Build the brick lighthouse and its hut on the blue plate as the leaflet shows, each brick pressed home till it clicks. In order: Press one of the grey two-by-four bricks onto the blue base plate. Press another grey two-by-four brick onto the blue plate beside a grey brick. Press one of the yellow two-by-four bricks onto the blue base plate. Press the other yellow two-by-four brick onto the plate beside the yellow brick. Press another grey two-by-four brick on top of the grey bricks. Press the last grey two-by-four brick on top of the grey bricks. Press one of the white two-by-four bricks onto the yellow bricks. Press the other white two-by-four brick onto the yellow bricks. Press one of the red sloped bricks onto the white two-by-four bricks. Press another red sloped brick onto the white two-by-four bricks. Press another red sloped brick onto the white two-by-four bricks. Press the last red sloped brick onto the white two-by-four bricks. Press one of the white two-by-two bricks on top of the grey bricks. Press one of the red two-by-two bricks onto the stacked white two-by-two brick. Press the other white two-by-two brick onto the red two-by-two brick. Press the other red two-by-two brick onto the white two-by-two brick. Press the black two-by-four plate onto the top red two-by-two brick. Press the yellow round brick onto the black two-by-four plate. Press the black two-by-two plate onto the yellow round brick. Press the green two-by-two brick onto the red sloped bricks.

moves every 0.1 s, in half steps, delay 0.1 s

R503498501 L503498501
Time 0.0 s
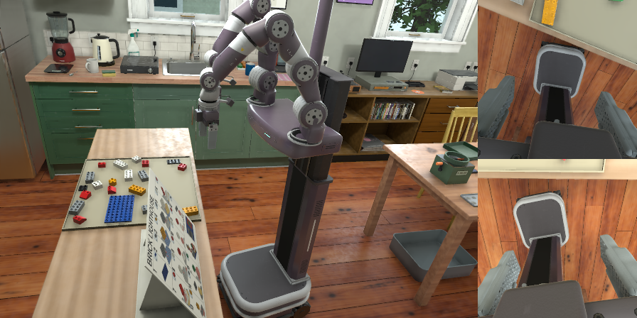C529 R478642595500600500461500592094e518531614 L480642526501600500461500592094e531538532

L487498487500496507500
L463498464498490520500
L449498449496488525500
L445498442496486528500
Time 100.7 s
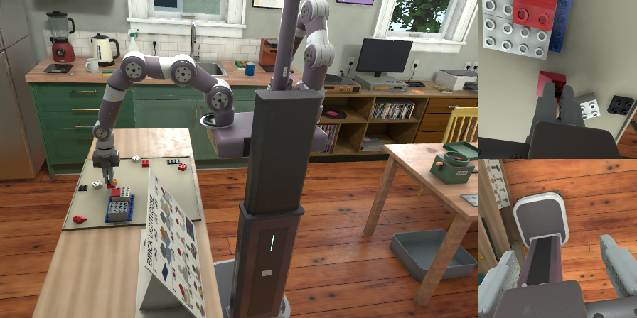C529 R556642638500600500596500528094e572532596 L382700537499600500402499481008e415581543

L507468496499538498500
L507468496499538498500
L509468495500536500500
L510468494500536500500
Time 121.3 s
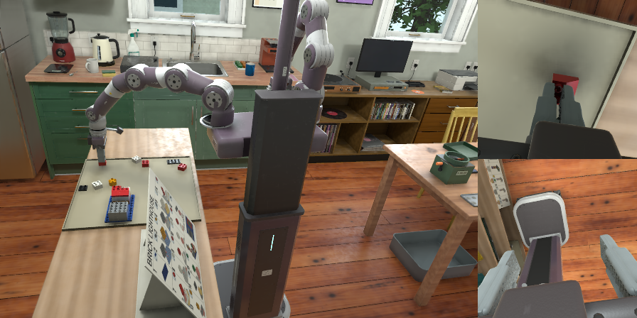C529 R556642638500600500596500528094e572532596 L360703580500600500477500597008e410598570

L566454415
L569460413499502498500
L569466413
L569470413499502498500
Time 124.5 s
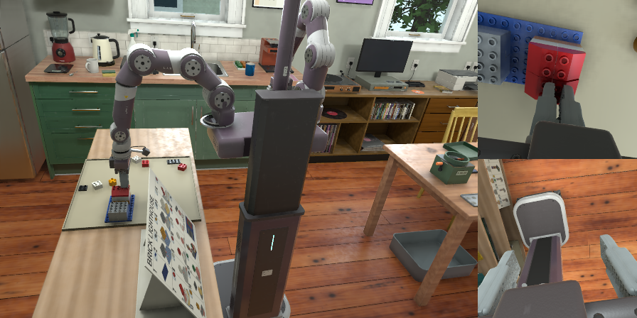C529 R556642638500600500596500528094e572532596 L401697526500600500481500598008e423573533

L500500500
L501498502500500500510
L503498501500500500507
hold
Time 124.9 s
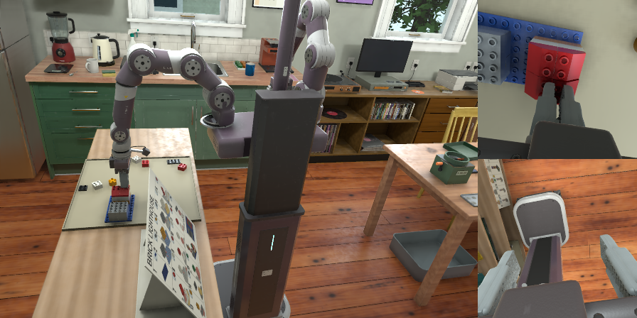C529 R556642638500600500596500528094e572532596 L401697526500600500481500598010e423573534

hold
L503496501
L501492502
L501488502500500500485
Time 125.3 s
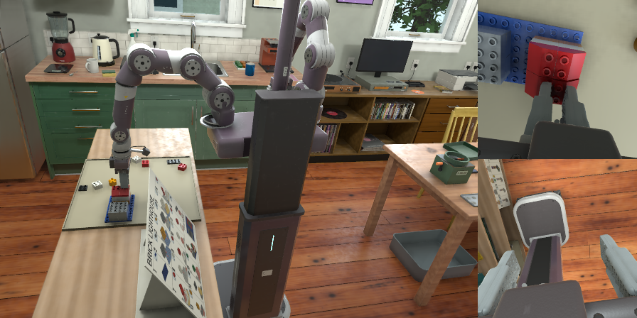C529 R556642638500600500596500528094e572532596 L401697526500600500481500598015e423573534

L503490501
L502496499
L502502499
L500506500
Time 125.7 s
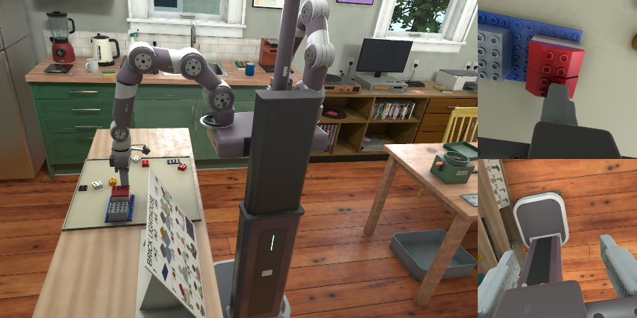C529 R556642638500600500596500528094e572532596 L401695526500600500481500598000e423572534

L501510502
L503510501
L503514501
L503520501
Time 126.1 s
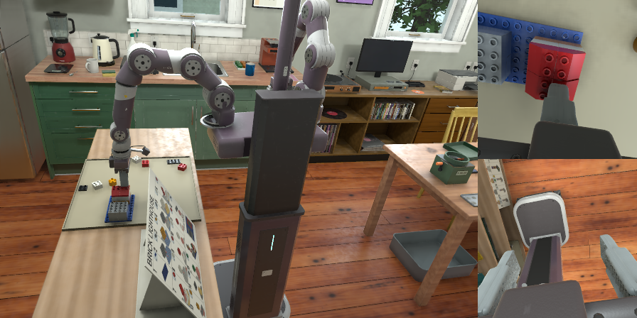C529 R556642638500600500596500528094e572532596 L401696526500600500481500598000e423573534

L501520502
L503522501
L503522501
hold
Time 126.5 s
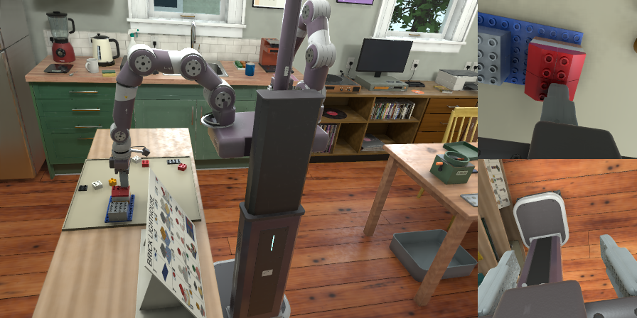C529 R557642638500600500596500528094e572532596 L401697526500600500481500598000e422574533

hold
L503506501
L504492502
L502478508
L500468519498498501500
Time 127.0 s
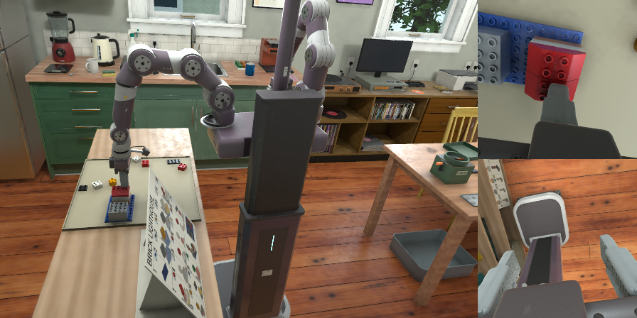C529 R556642638500600500596500528094e572532596 L401697526500600500481500598000e423573534

L500470547500490500500
L497476574501482502540
L491486591501476502540
L488494602500474500529
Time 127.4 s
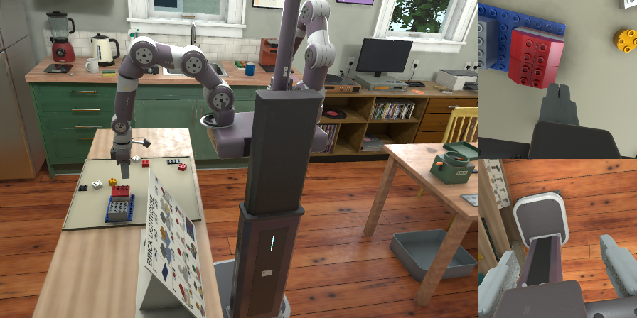C529 R557641638500600500596500528094e572532595 L400691535500600500474500597015e424568541

L487500605502472499500
L490502606502470499500
L492506605503470501500
L492508605503472501500
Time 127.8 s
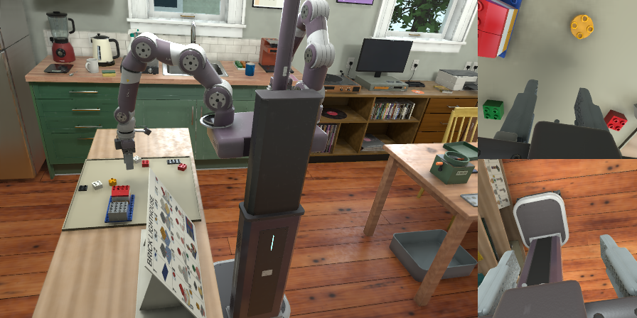C529 R556642638500600500596500528094e572532596 L397691556500600499455501589044e422568557

L491512603503472501500
L487516605503472501500
L488520602503472501500
L492524600503472501500
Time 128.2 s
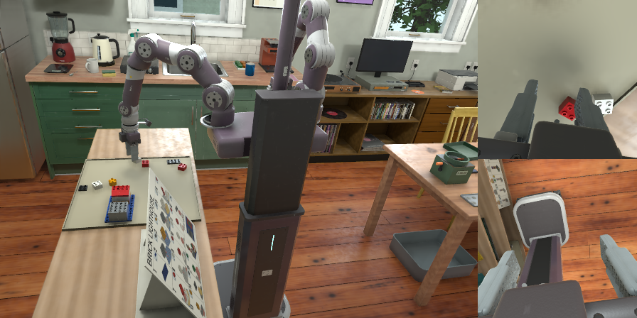C529 R556642638500600500596500528094e572532596 L395694578500600499438501578044e422572572

L492530593503474501500
L492534581503476501500
L496532556501484502500
L498526532501492502500
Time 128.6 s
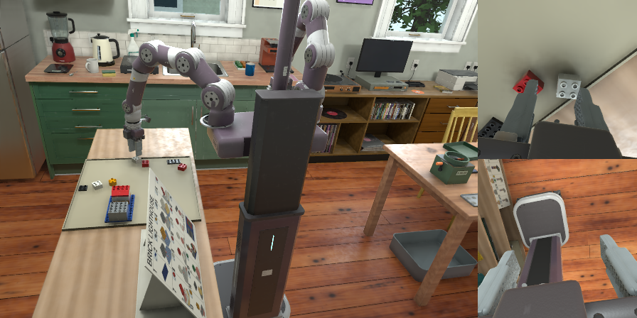C529 R556642638500600500596500528094e572532596 L393700597500600499424501565044e422581585

L500516512
hold
hold
hold
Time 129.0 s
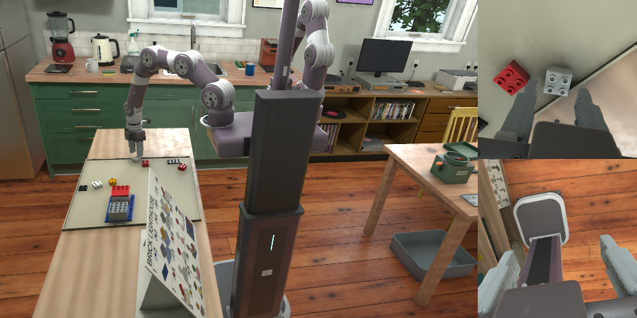C529 R556642638500600500596500528094e572532595 L392704602500600499421500562044e422585588

L499508498
L497520499
L499526498
L501528497
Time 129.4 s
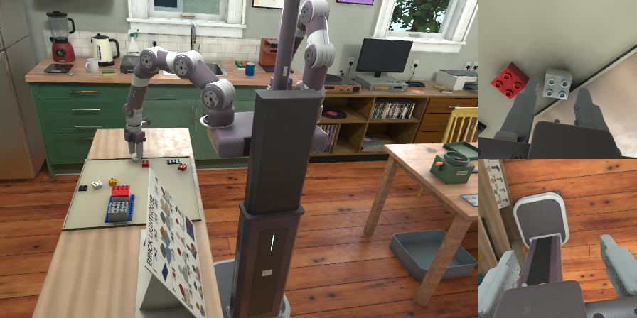C529 R556642638500600500596500528094e572532596 L392706602500600500421500562044e421587588

L501522497
L502514499
hold
hold
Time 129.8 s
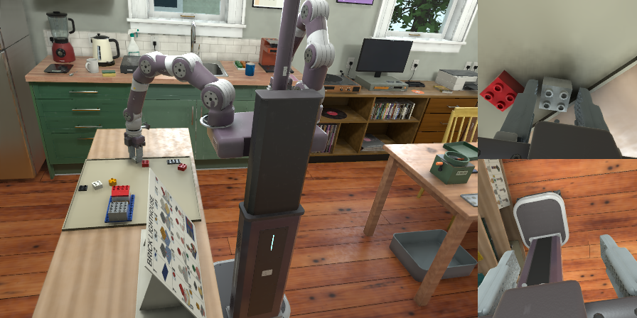C529 R556642638500600500596500528094e572532596 L391712601500600500421500562044e420592588

L503498498500498500460
L503498498500498500460
L502498499500500500469
hold
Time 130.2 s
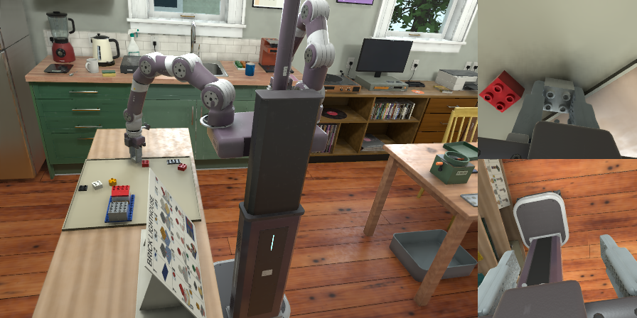C529 R556642638500600500596500528094e572532596 L391712601500600500421500561030e420592588

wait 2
L502484492
L504468479501502502500
L508458451500510500500
L511454424500516500500
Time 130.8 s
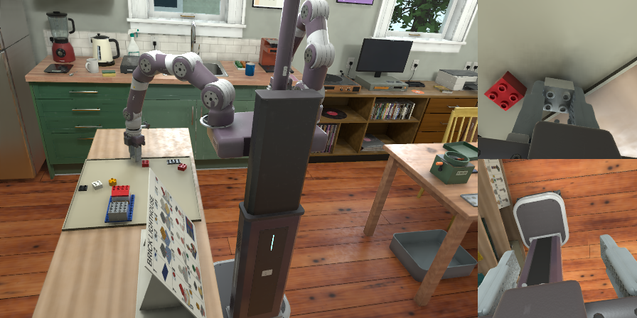C529 R556642638500600500596500528094e572532596 L391709600500600500421500562030e420589587

L511454405500518500500
L512460398499520498500
L513464395497522499500
L513466395497522499500
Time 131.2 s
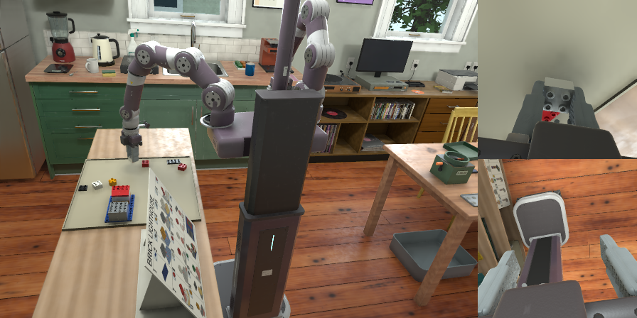C529 R556642638500600500596500528094e572532596 L393700582500600501430499572030e420578574

L513468392497522499500
L515472391497522499500
L513474392497522499500
L511474393497522499500
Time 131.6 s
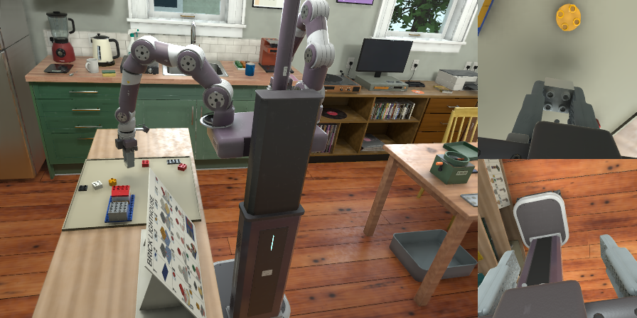C529 R556642638500600500596500528094e572532596 L396694560500600500443499582030e421571558

L513476392497522499500
L512480391500522500500
L512482391500522500500
L512484391497522499500
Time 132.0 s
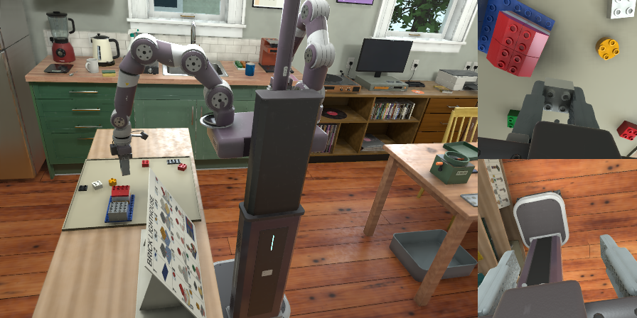C529 R556642638500600500596500528094e572532596 L398689537500600501457499590030e424567542

L514490390497522499500
L514496390497520499500
L511506396497520499500
L510516406497518499500
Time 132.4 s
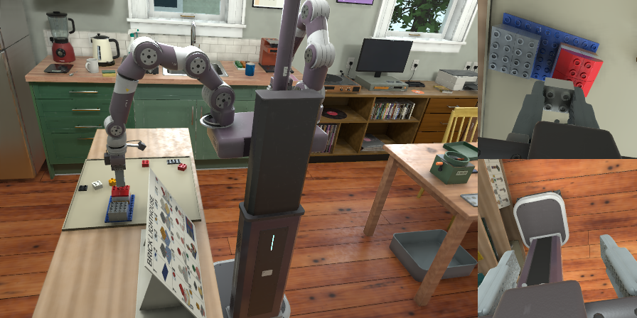C529 R556642638500600500596500528094e572532596 L401687514500600501471499596030e428567527

L508526435497512499500
L505528465498506501500
L503518489498504501500
hold
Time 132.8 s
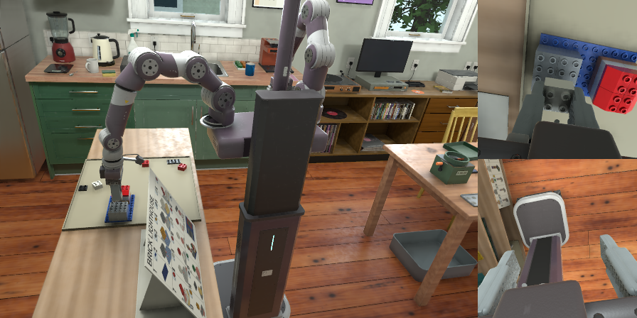C529 R556641638500600500596500528094e572532596 L402692500500600501480499598030e429573518

L501498502
hold
hold
hold
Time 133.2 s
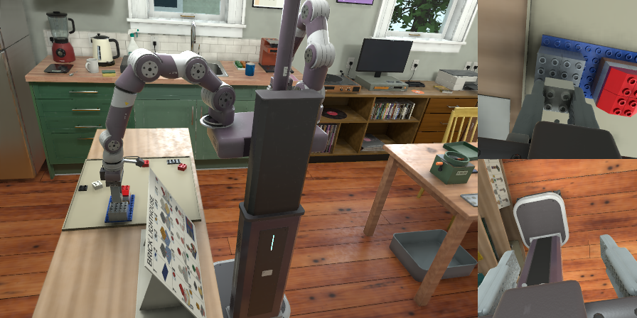C529 R556642638500600500596500528094e572532596 L402693500500600500481500598030e429573518

hold
L501498502
hold
L501498502
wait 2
L501510502
L501522502
L501526502
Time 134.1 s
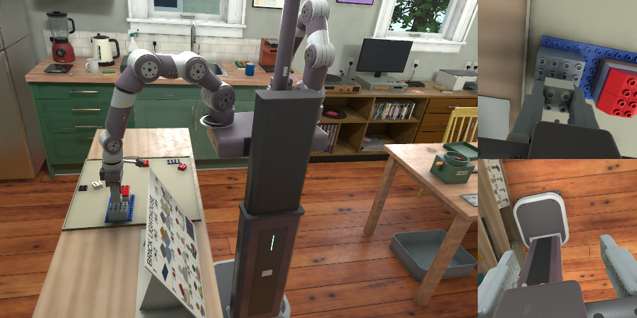C529 R556642638500600500596500528094e572532596 L402694500500600500481500598030e429574518

L502524503
L501516502
L503510501
L503504501
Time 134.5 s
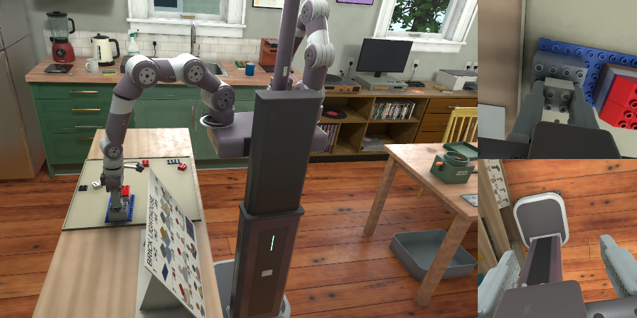C529 R556642638500600500596500528094e572532596 L402699500500600500481500598030e427579517

L501500502
L501500502
L502500499
L503506501
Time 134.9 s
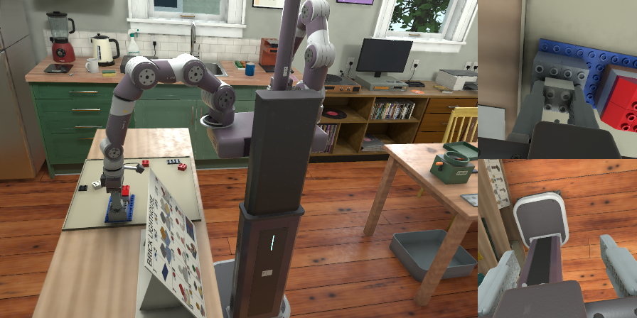C529 R556642638500600500596500528094e572532596 L402700500500600500481500598030e427579517

L501510502
L501516502
L501520502
L501520502
